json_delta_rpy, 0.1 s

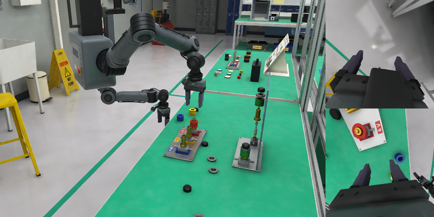R 360 -481 919, 0 0 -100, -59 81 0, 55. L 462 41 565, 0 0 -100, 0 -100 0, 94. Base. Camera -407 -1630 1468, 42 82 -39, 89 -46 0

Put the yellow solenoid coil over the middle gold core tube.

{"right": {"position": {"x": 12.2, "y": 20.0, "z": -1.8}}}
